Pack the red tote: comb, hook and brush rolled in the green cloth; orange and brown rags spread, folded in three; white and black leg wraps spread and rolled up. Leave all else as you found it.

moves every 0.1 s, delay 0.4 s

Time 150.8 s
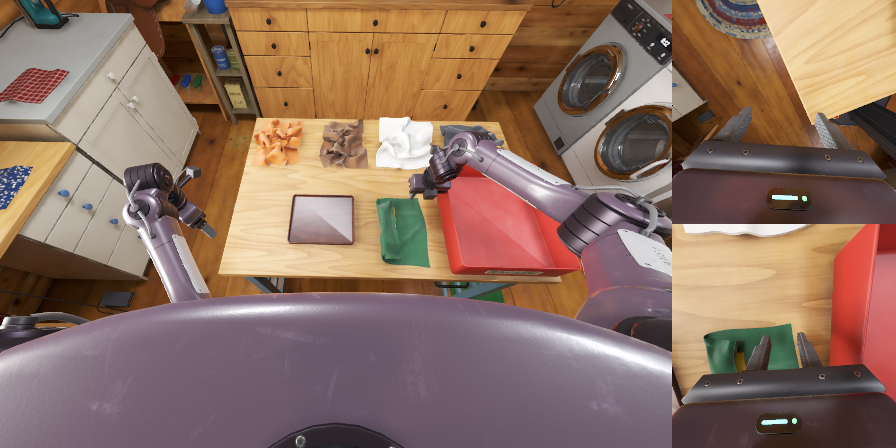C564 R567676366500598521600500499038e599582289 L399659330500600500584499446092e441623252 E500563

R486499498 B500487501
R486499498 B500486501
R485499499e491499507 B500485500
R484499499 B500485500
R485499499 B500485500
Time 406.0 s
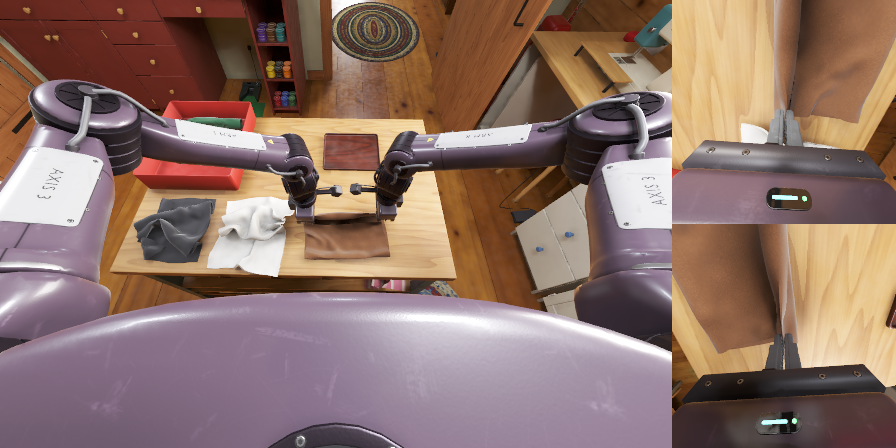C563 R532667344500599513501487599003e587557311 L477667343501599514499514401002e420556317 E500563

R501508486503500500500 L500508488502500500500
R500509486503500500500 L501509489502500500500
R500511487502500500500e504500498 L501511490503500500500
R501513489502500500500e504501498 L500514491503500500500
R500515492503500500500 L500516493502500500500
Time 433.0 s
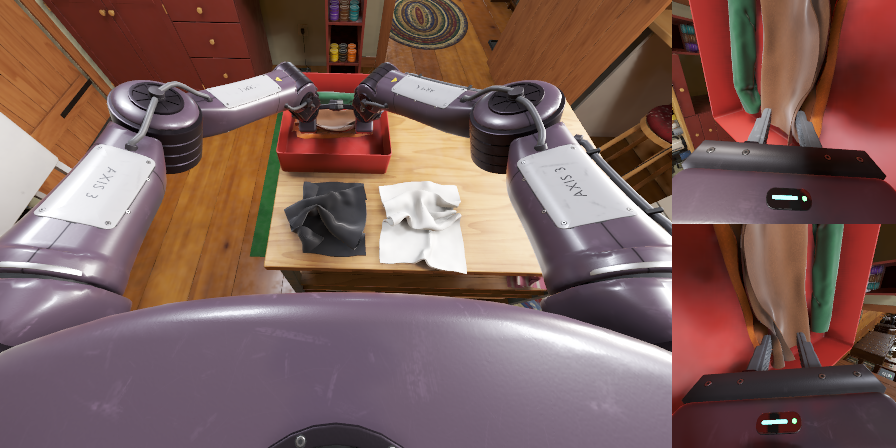C563 R519638418500577564501436577036e560557316 L480638417501577564499564423036e442556317 E500563

R501494486497500500503 L502495487496500500504
R502487485497500500500 L501486486496500501500
R503478484496500500503 L500478485496500501503
R504475482496500500500 L499475482496500500500
R504477480496500500503 L497477480496500500503
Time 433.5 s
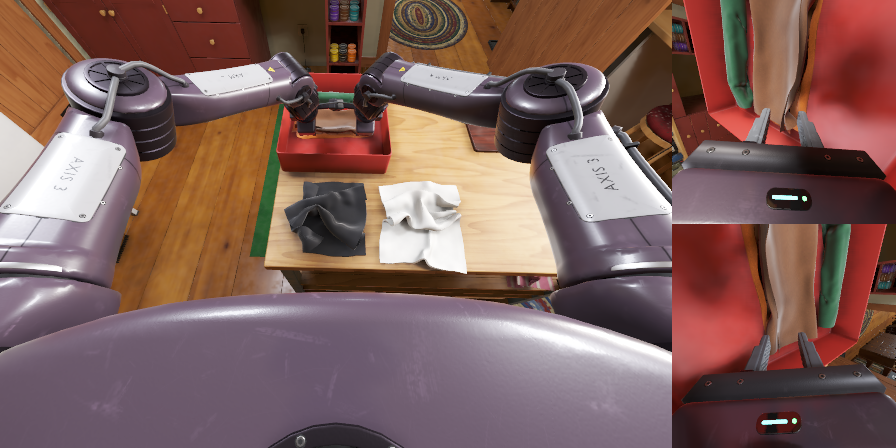C563 R519635409501581559500441581043e566552315 L480634409501580559499559420043e435551317 E500563

R506479479496500500500 L496479479496500500500
R507481477496500500503 L495481478496500500503e478482493
R509484475495500500500 L494483476496500500500
R510485474495500500503e512485494 L492485474496500500503
R511488473496500500500e512486494 L491487473496500500500
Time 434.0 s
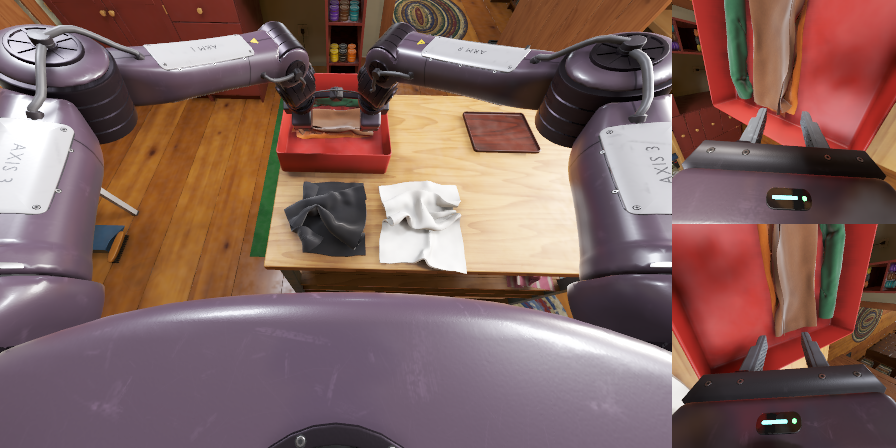C563 R521621398501584554500446584049e575543314 L478621399500584554499554416049e426542315 E500563

R512490473496500500500 L491489473496500500500
R513492472496500500500 L491491472495500500500
R513493472496500500505 L490494471495500500505
R513494472496500501500 L489494472496500500500
R513497473496500500500 L489496474496500500500
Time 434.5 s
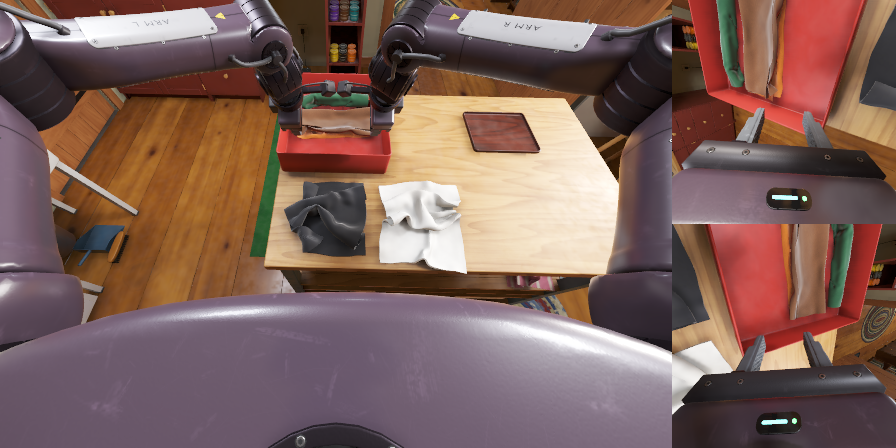C563 R526613383501588548500452588055e586536309 L473612384501587548499548413055e416534310 E500563

R508499484497500500500 L494499484
R503501496 L499501496
hold
hold
R500502505500500500500 L502502505500500501500e498497498
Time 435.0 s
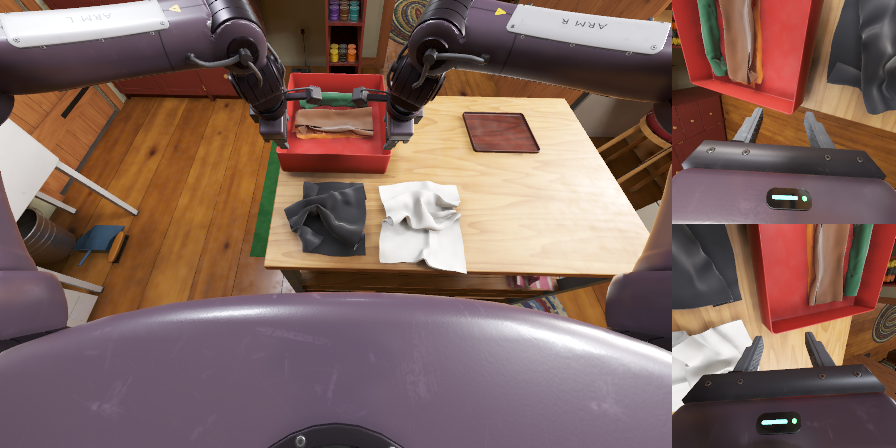C563 R531609369500590543500457590060e595535304 L467609370501590543499543410060e406533306 E500563

R499502509501500500496 L502501509501500501496
R498503514 L503502514501500500500
R497504518501500500493 L504504519501500500493
R496505523502500500500e483499509 L504505524502500500500
R495506526503500500500e482500509 L504505528503500500500
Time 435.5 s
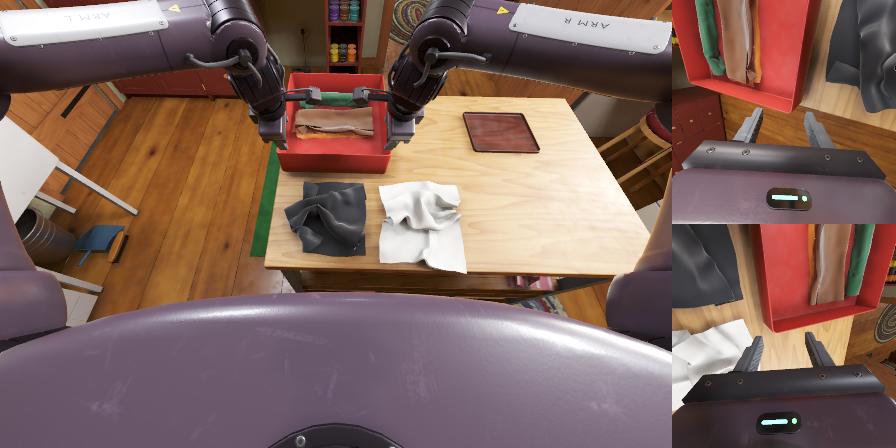C563 R531609371500590543501457590060e594535304 L467609371500590543499543410060e407532306 E500563

R495506528503500500492e480502510 L505506530503500500492
R495508529503500500500e479503510 L506507530503500500500
R494508529503500500495e477503510 L506508530503500500495
R494509529503500500500 L505509530503500500500
R494510528503500500495 L505510530503500500495
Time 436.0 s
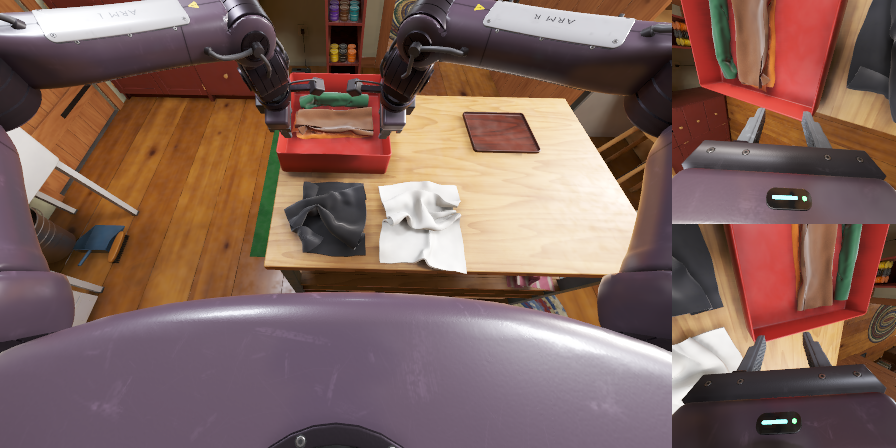C563 R528611383501589546500454589045e587536308 L469611384500589546499546411045e414534309 E500563

R495511528503500501500 L505510530503500500500
R495513528503500501495 L505512529503500500495
R495514527503500500500 L506513528503500500500
R494516525503500500494 L505516527503500500494
R494517524504500500500 L504517526503500500500
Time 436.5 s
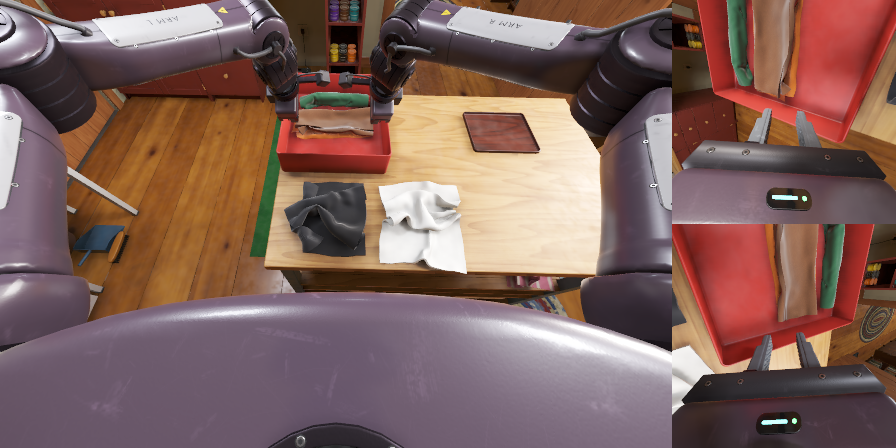C563 R525616399500586550501450586035e577540313 L471616400500586551499551414035e423539314 E500563

R495520523504500500495 L505519525503500500495
R495521521503500500500 L505521523503500501500
R495524518503500500495 L504524520504500501495
R495525516503500500500 L504526518504500500500
R496526513503500500496 L503527514503500500496
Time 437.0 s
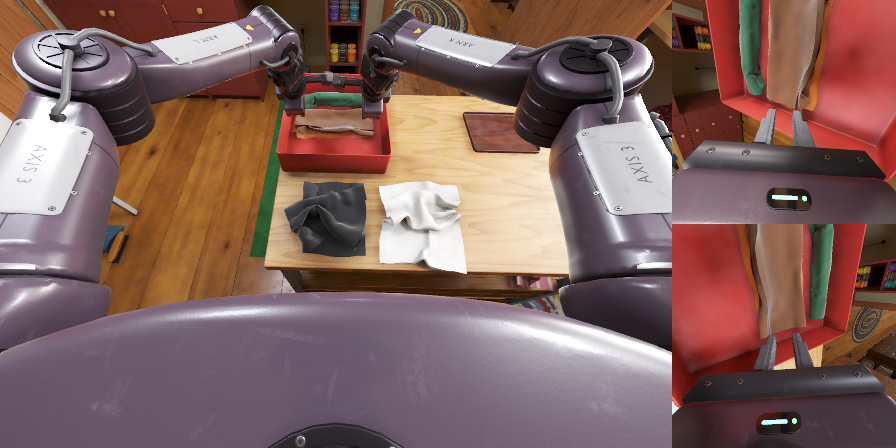C563 R521624412501583555500445583019e565548316 L474624414501584555499555416019e436547317 E500563

R497526510503500500495 L503527511502500500495
R499524506 L503524508502500500500
R499520503502500501500 L503520506502500500500
R500515502 L501515504502500500500
R501512501501500500500 L502512501
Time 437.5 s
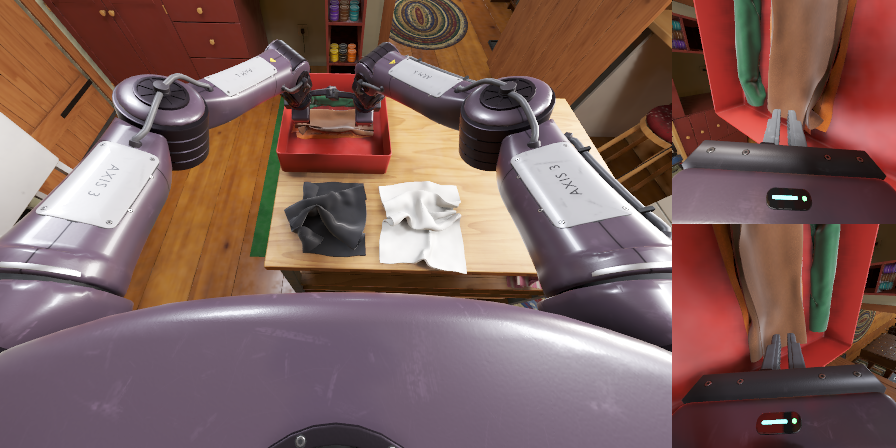C563 R519637420501580559500441580007e551559315 L475637422500580559499559420007e448559316 E500563

R500507496 L500508497
R500503492500500500503 L500504492500500500503
R502501491500500500503 L501501489500500500503e472486504
R501502490500500500503 L502501488500500500503e476488503
R501502490500500500503e509492501 L502503488500500500503
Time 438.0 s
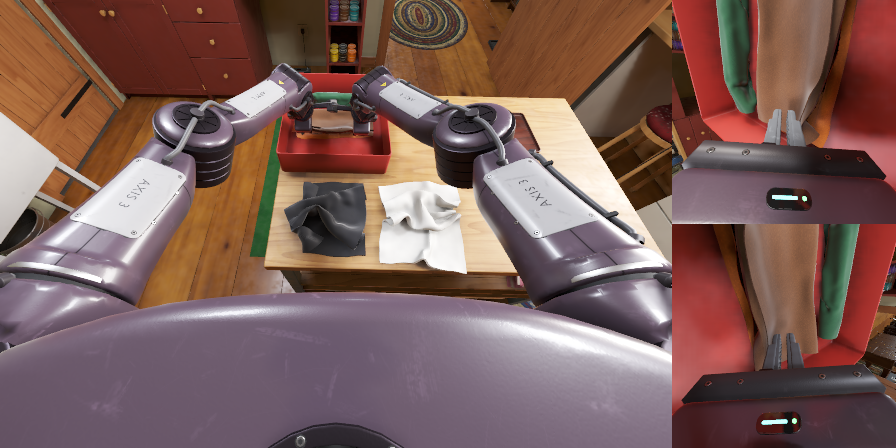C563 R518644420500579561500439579007e549564314 L475644422501579561499561421007e450564315 E500563

R501502491500500500497e506491501 L501502489500500500503
R501502491e506495501 L500502489500500500497
R501502490e506497501 L501502488
R501501491 L502501489
R501499491 L501499490
